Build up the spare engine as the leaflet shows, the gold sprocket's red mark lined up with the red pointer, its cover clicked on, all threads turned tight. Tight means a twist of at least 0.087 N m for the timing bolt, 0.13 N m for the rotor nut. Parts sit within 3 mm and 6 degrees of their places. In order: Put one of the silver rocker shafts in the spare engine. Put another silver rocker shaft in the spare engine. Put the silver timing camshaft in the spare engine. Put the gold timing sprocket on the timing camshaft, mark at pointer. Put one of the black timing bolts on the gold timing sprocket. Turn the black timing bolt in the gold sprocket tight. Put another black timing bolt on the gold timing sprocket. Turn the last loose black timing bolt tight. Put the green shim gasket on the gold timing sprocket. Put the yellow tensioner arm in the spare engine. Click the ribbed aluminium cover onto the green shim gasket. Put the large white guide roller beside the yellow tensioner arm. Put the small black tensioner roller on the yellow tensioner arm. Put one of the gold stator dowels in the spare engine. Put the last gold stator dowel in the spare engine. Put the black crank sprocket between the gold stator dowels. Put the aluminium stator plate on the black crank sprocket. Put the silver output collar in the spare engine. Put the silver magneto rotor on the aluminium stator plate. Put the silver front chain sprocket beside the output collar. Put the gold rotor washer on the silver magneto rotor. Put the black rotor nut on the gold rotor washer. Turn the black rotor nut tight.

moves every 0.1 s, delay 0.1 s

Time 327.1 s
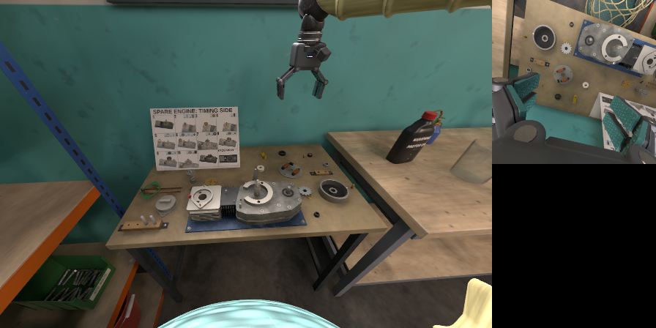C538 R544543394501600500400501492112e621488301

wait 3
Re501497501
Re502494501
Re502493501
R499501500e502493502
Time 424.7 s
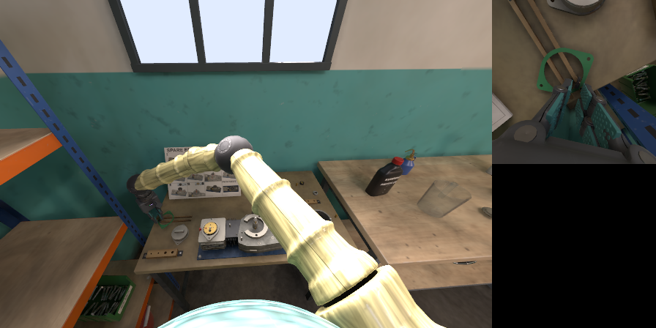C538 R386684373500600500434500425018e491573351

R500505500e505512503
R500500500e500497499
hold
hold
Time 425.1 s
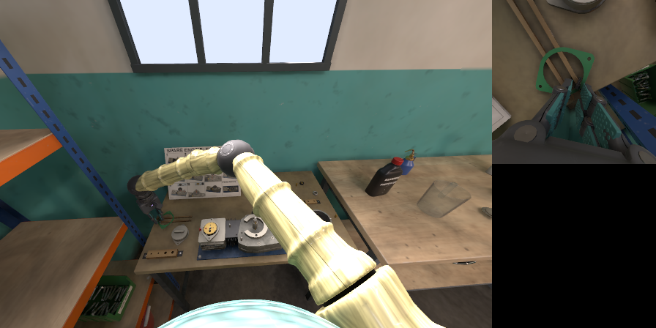C538 R386684374500600500434500425018e491574351

hold
hold
hold
R500500499500498499500
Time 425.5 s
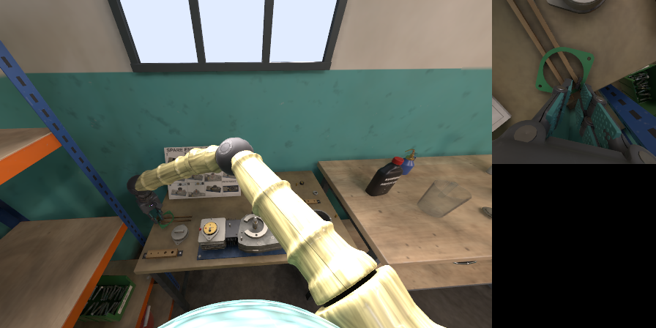C538 R386684373500600500434500425018e492574351

R501499499500497499491
R501499500500498500490
hold
R500500500
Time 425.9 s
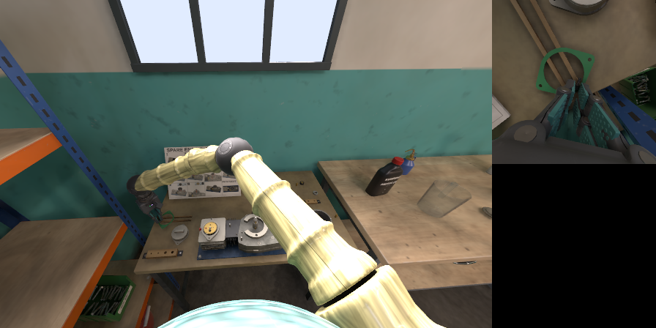C538 R386684373500600500436500423010e492573351

hold
hold
hold
R501487499500495500500
R504473499500489500500
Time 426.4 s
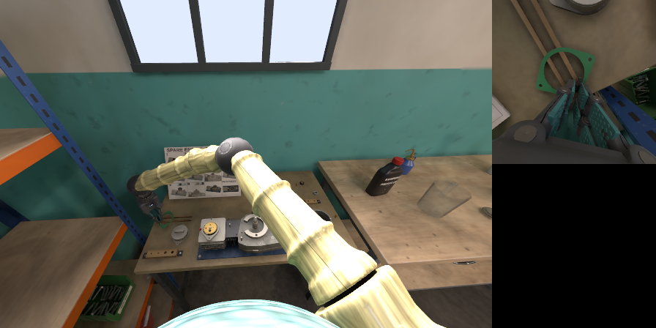C538 R386683373500600500438500421009e492572351

R514463497500480500500e522476509
R525462494500472500500
R535468493500469500500
R542476491499469500500e544476514
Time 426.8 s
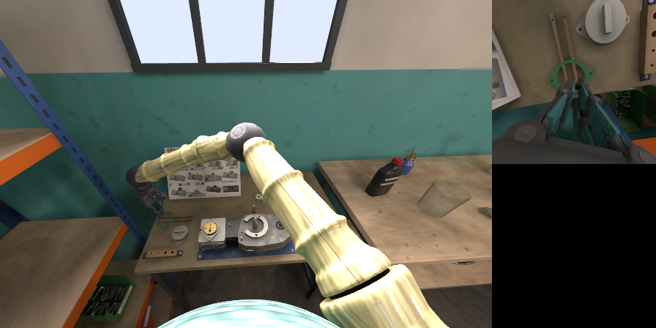C538 R396668371500600501471501404009e504560355

R546483489499468499500e548483514
R548488489499468499500e548485512
R549492488499468500500e548489511
R549494488499468500500e548491509
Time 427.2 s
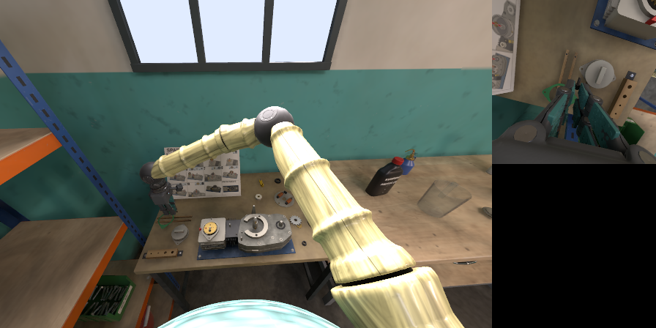C538 R416662366499600500518501402009e525553361

R550497488500469499500e547493507
R550499489500469499500e547496506
R549499489499468499500e546496504
R550500489499468499500e546496502
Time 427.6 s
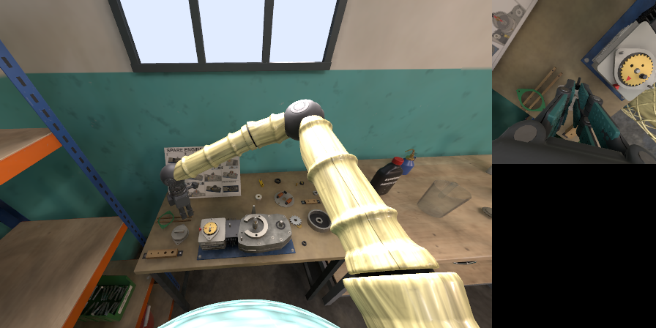C538 R438661362499600500561501421009e546550363

R550501488500469499500e546497500
R550500488500469499500e547499499
R550500488499468499500
R550501489499468499500
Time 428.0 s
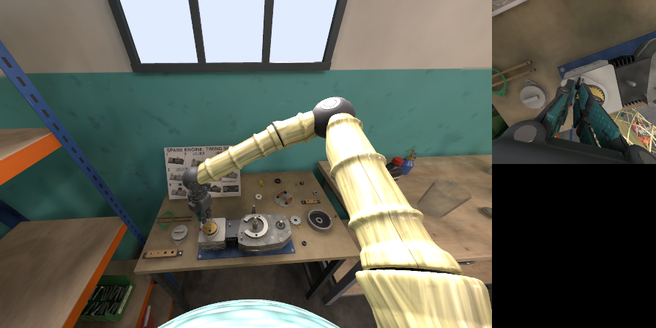C538 R459661357500600500591501458009e566548363

R550501488499469499500e547499493
R547500489500470499500e546499491
R539502491500475500500e536499491
R527503494499482499500e525501494
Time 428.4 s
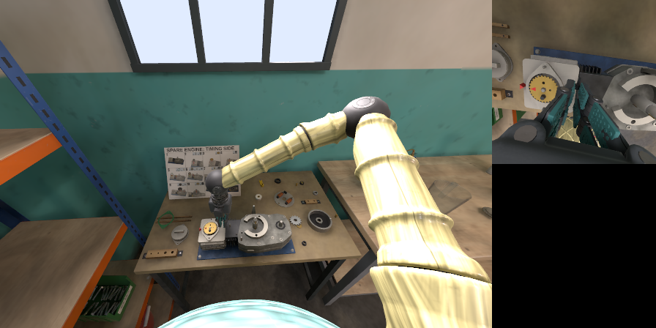C538 R479660352499600500600501500009e585547359

R513502497499491499500
hold
R500500500
hold
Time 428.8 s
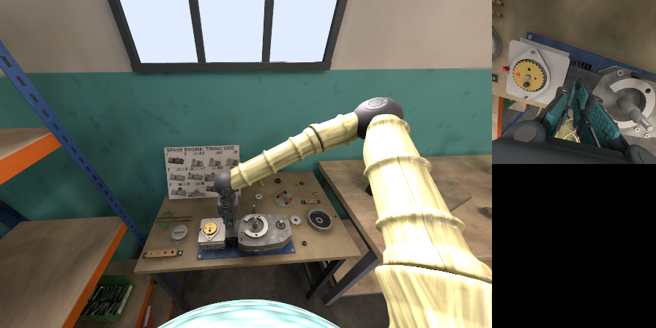C538 R482661351500600500600500508009e589547358

hold
R499502499
R498504497
R498505497
R499505498
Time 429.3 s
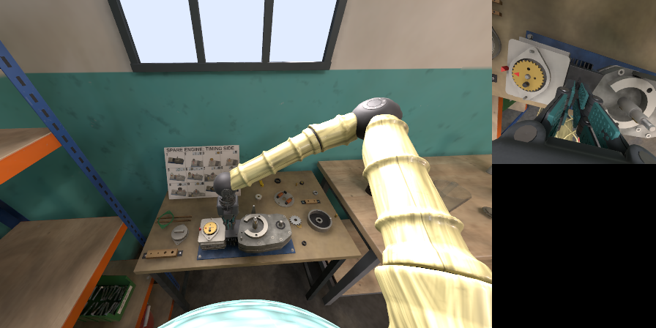C538 R482662351500600500600500508009e588548359

R499505499
R500505500
R500506500
R500507500
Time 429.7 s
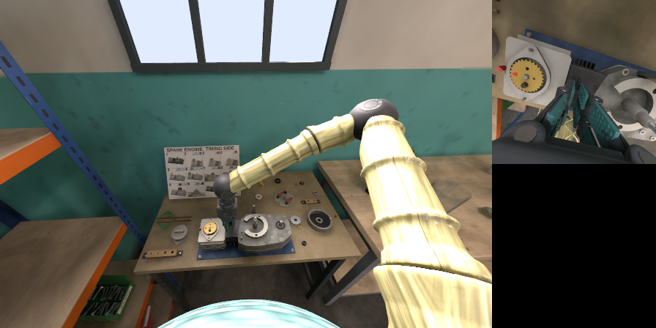C538 R482664351500600500600500508010e587549359

R500507499
R500506499
hold
hold
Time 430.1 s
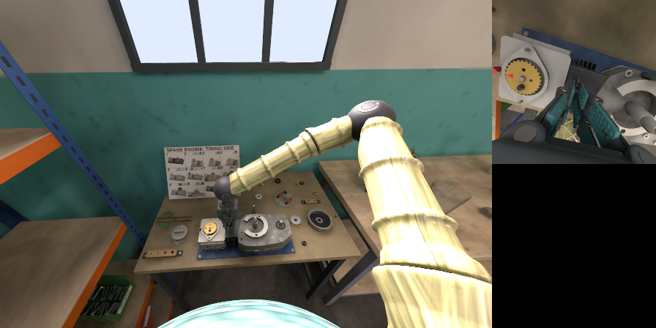C538 R482667350500600500600500508010e586550360

hold
R499499501
R499497502
R499492502e503498499
R500488501e504496498
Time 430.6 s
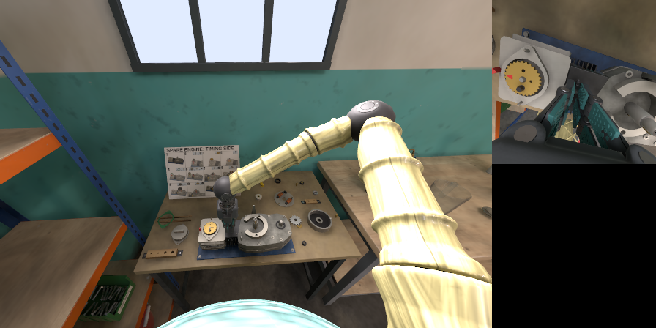C538 R482666351500600500600500508009e587549360

R500486501e504492497
R498487500e502494498
R488489499495500500500
R475492498490500499500
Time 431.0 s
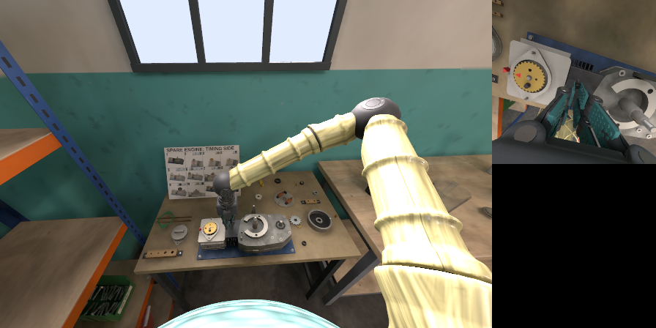C538 R481661351500600499600500508009e587548359

R463494498485501498500e471517511
R456494497482501499500e468524512
R464500497484500499500e472527511
R477506497489500500500
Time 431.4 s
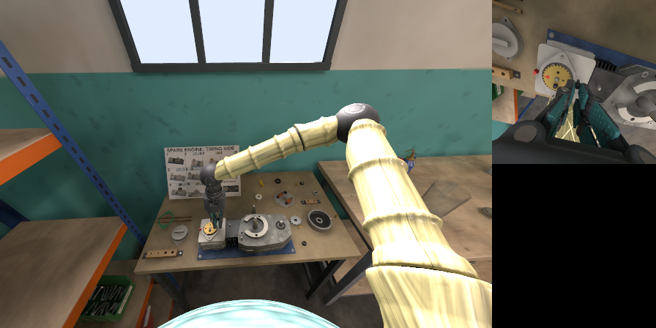C538 R465658350502597476600500507009e574556364

R489506498494500500500
R496502499
hold
hold
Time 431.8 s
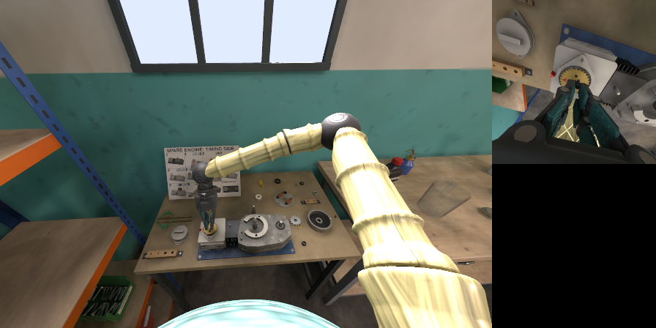C538 R461660350503595469600500507009e571560365

hold
R499502500502500501500
R498504500503500502500
R497505499504500502500
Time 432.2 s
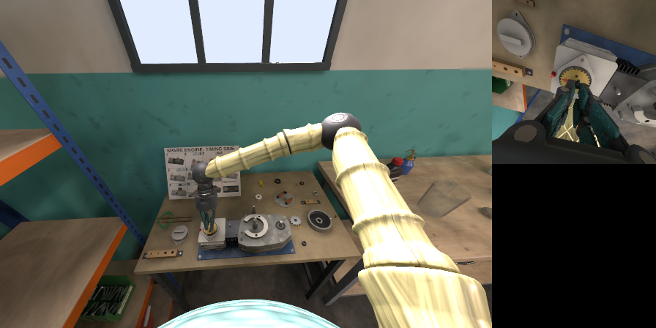C538 R460661349502596471600501507009e571560365

R498505499
R499504499
R500503500501500500500
R500503500
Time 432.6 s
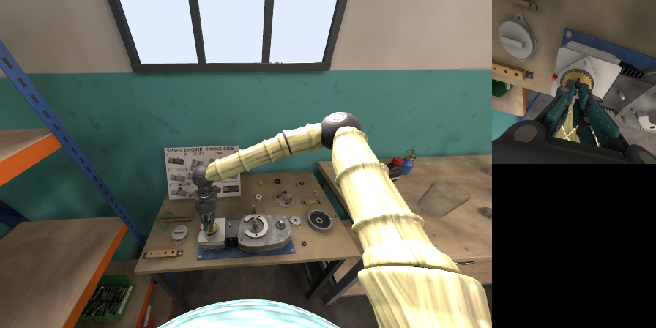C538 R460663349500596473600502507009e570560365

R500504499
R500505499
R500505500
hold
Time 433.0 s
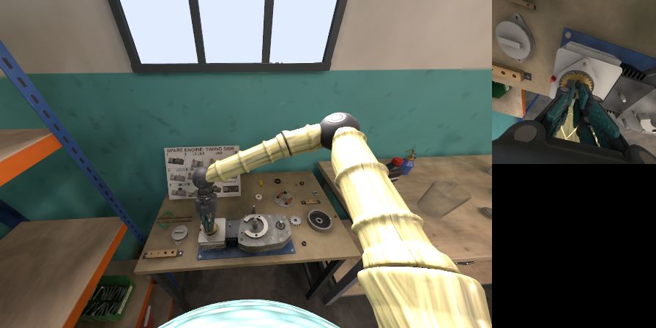C538 R460665349500597474600502508009e570560365

hold
R499500500
hold
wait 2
R500500500500500500506
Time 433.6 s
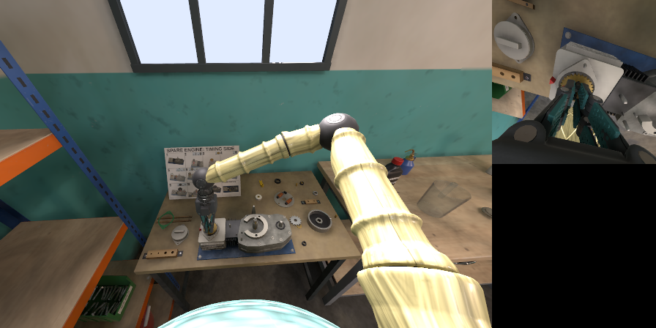C538 R460665349500597474600502508009e570560365

hold
hold
hold
R501499500501491500500
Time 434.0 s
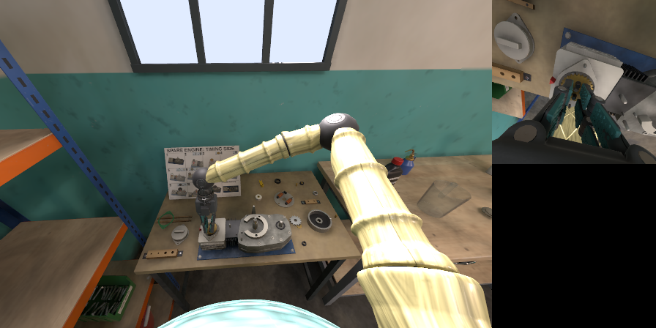C538 R460665349500597474600502507015e570560365

R504496500502475500500e493502501
R505496501502464500500e490501501
R504498502502461500500e488500501
R504500503503460500500e488499501
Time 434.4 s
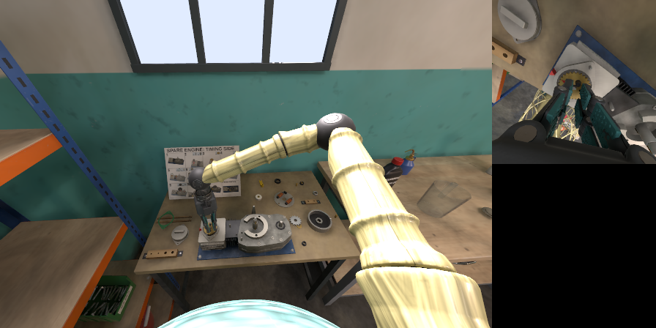C538 R462664350511597479586501552015e566560365

R504501503503460501500e489496500
R503501502502469500500e493496500
R501501501501485500500
hold
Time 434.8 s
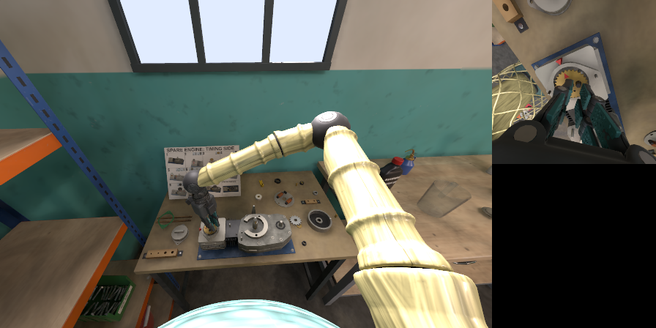C538 R463664351517598489556500583015e563559366

R501500500
hold
hold
R501500500
R501500501500500500484
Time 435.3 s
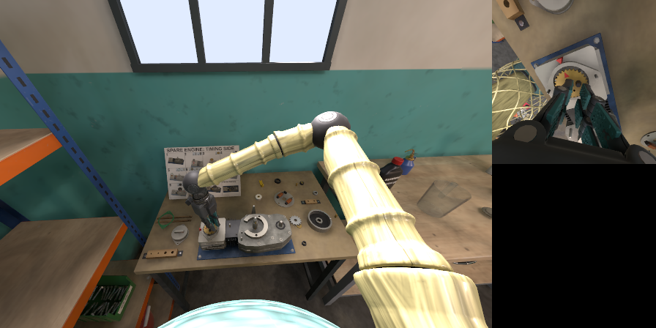C538 R463664351517598489556500583015e563559365

hold
hold
hold
R500500500
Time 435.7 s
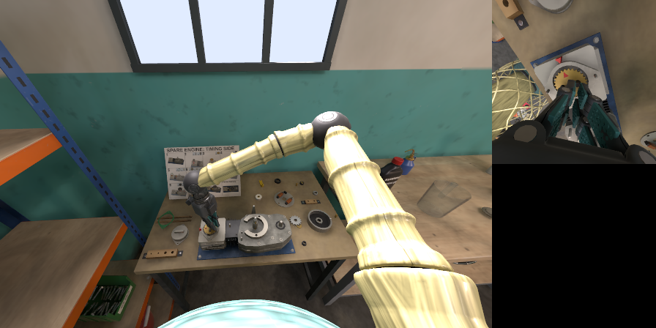C538 R463664351517598489556500583007e564559365

hold
R499500499500513500500
R497500497500536500500e506500499
R495500496500551500500e512502499
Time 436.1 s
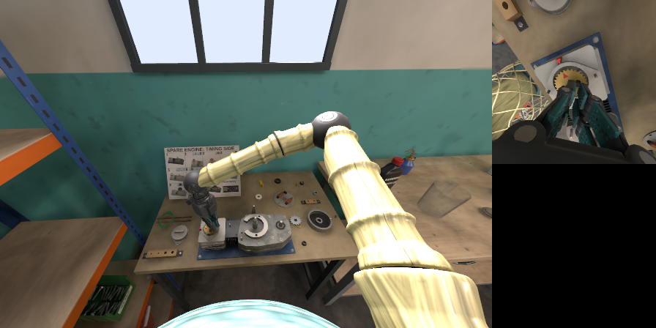C538 R463664351515598486567500574007e565559365

R494500497500555500500e514501499
R493500498500554500500e513495498
R493500500500553500500e512491497
R494500502500552500500e511491497
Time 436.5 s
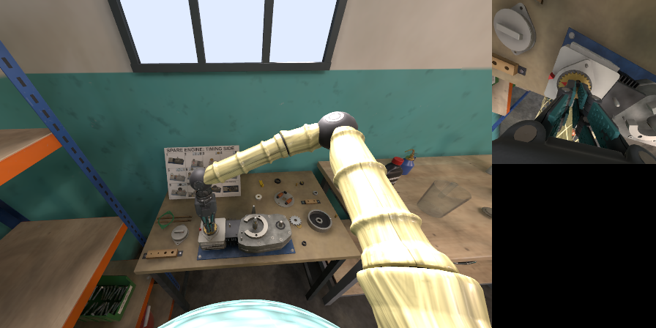C538 R460664349501598479600500504007e570558365

R495500503500550500500e508489497
R495500504500547500500e505484496
R495500504500546500500e502483496
R496500505500544500500e500482496
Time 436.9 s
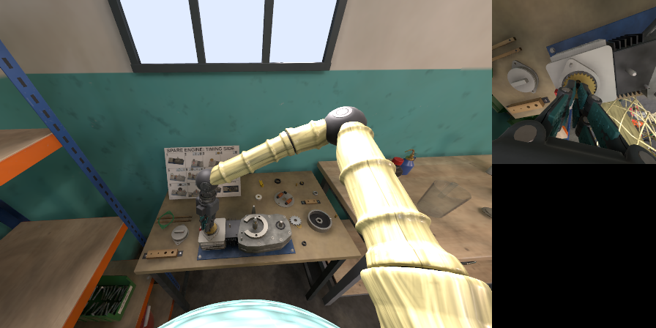C538 R457664350487598484577500436007e572552363

R497500505500542500500e494478495
R498500505500542500500e492478495
R499500505500541500500e490479495
R500500505500540500500e488480495
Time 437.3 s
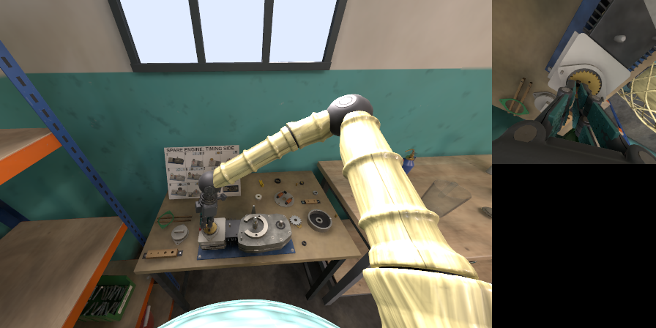C538 R456664353480598495524500403007e570543361

R500500505500540500500e488483496
R501500505500540500500e486484496
R501500504500540500500e484485496
R501500503500533500500e488491498
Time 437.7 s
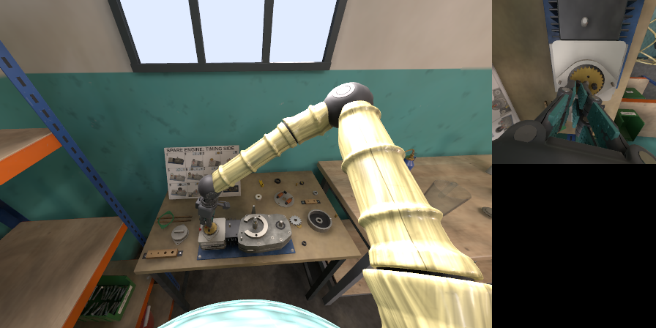C538 R456664355480598508465500406007e564536359

R501500501499518500500
hold
hold
R499500499500500500510
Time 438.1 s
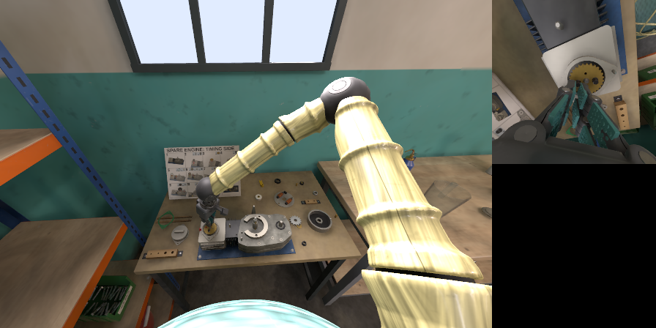C538 R457664356483598512444500417007e563535359

R499500499500500500509
hold
hold
R500500499500498500500
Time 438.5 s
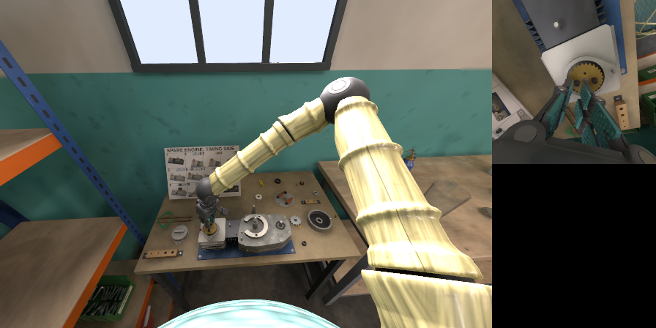C538 R457664356483598512444500417016e563536359

R499499498500486500500
R499499497500471500500e510506501
R500499496500463500500e514511502
R500499495500461500500e514514503
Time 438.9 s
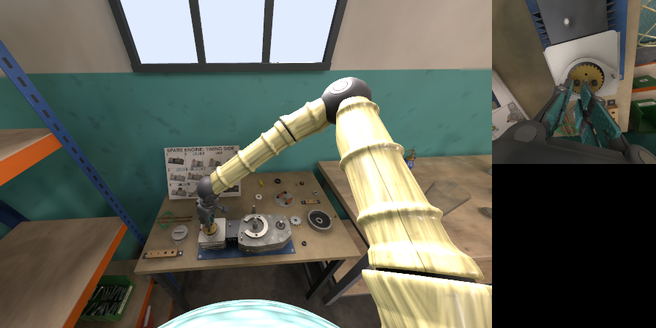C538 R457664355480598506470500405016e566537360

R499499494500460500500e512516504
R500500494500460500500e511519505
R501500495500460500500e510520505
R502500494500459500500e508521505
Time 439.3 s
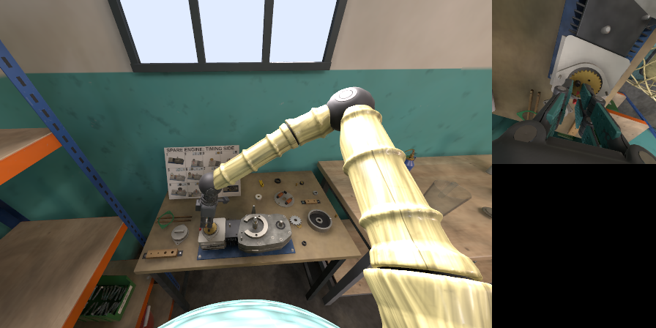C538 R457664352480598494529500404016e571545362

R503500494500458500500e505520504
R504500495500457500500e503520504
R505501496500455500500e500518504
R506501497500454500500e496516504
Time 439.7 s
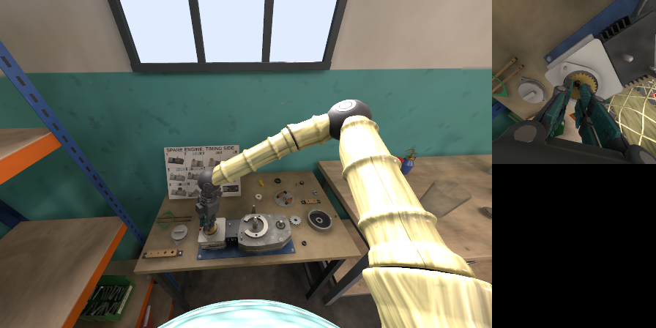C538 R458663350488598483580500440016e573553363

R506500497500452500500e493514504
R506500498501451500500e491510503
R507500500501449500500e489509503
R507501501500447499500e488507503
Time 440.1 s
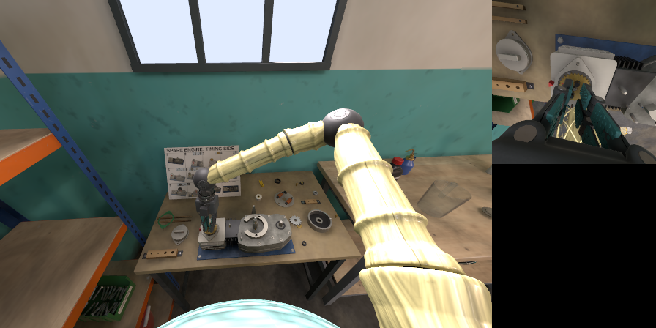C538 R461663349501598480600500509016e570558365

R507500503500445499500e486502502
R506501504500444500484e486501501
R504501504500458500500e491500501
R502501502500481500500
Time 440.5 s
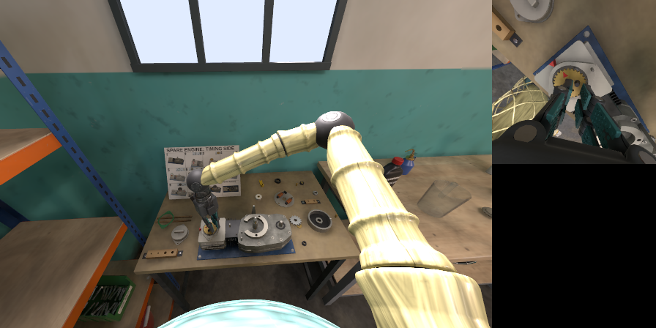C538 R464664351516598487563500578011e565559365

hold
R500500500
R498500498501515499500
R495500496500538500500e506500499
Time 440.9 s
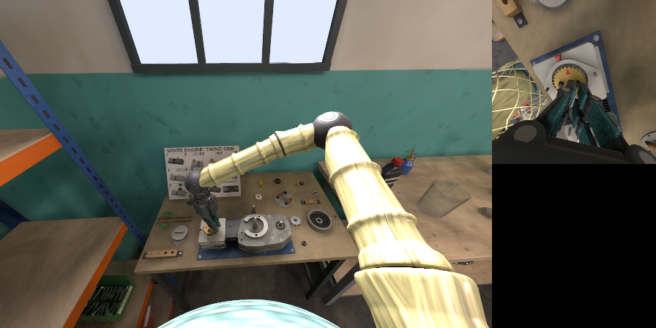C538 R464664351517598488558500582007e564559365

R492500495500552500500e511502499
R491500497500554500500e512501499
R490500498500553500500e511495498
R490500500500552501500e511494498
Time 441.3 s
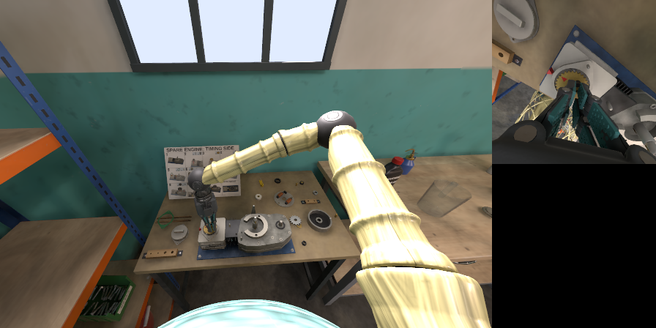C538 R461664349505598480598499521007e568558365

R490500501500550501500e509490497
R492500502500548501500e508489497
R493500503500547500500e505487497
R494500504500546500500e501482496
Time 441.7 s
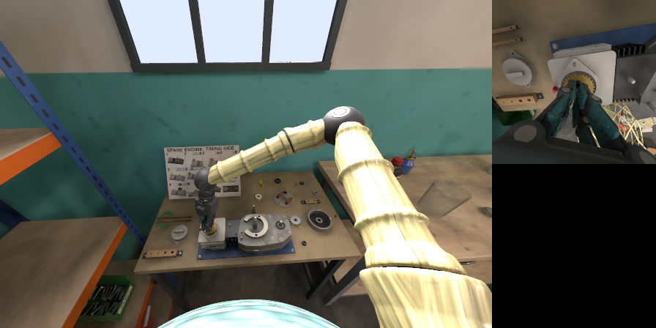C538 R457664350489598482586500448007e571553364

R495500505500544500500e497479495
R496500506500543500500e494479495
R497500506500542500500e493480496
R498500506500540500500e489478495
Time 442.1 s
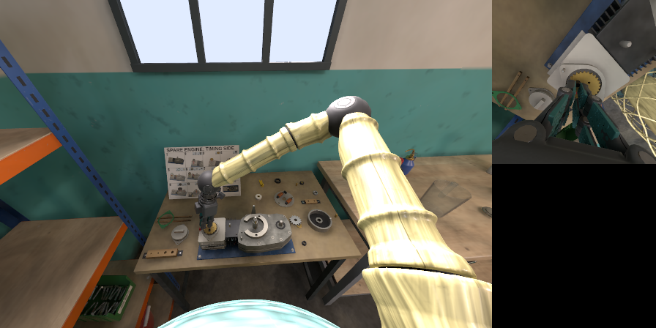C538 R456664352481598493536500407007e569544362

R499500506500540500500e488480495
R500500505500540500500e487482495
R501500505500540500500e486484496
R502500505500540500500e487488497
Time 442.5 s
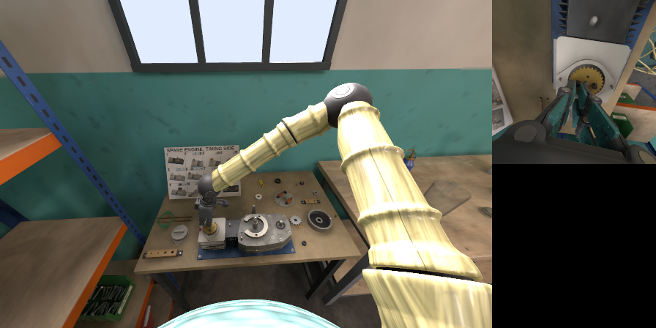C538 R456664355480598505477500403007e564536359

R502500504499531500500e491493498
R501500501500515500500e495496499
R500500500
hold
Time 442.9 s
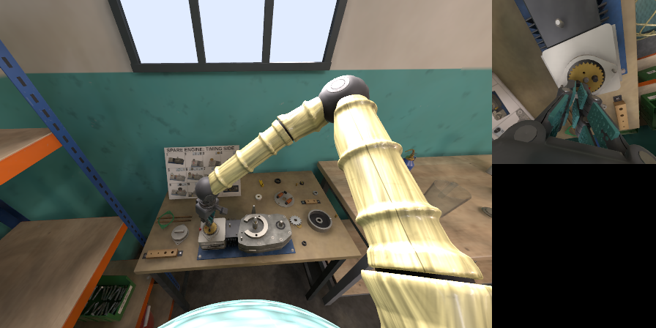C538 R456664356483598512444501417007e561534359

hold
R499500500500500500510
R499500500500500500509
hold
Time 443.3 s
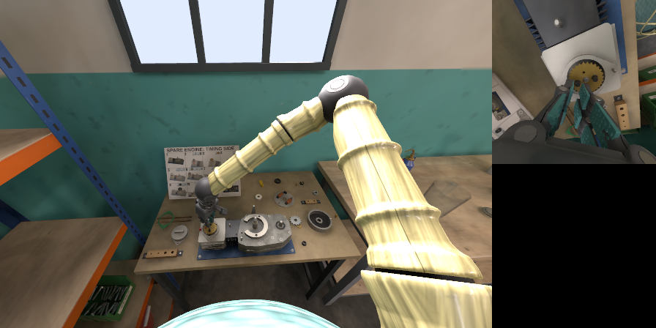C538 R456664356483598512444500417017e561535359

hold
R500499498500491500500
R499499496500475500500
R499499495500464500500e513509502
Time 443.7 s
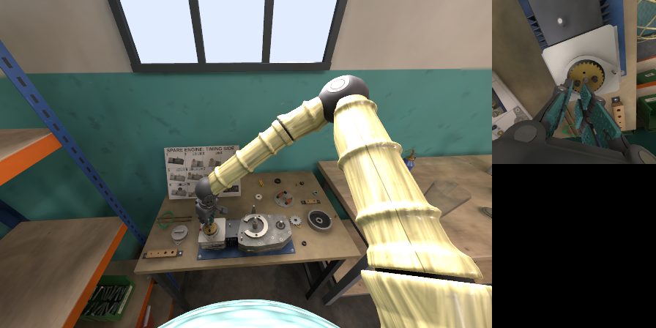C538 R456664355481598509459501409016e562535359

R499499495500461500500e516515504
R500500495500461500500e515518505
R500500495500460500500e513519505
R501500494500460500500e512521505
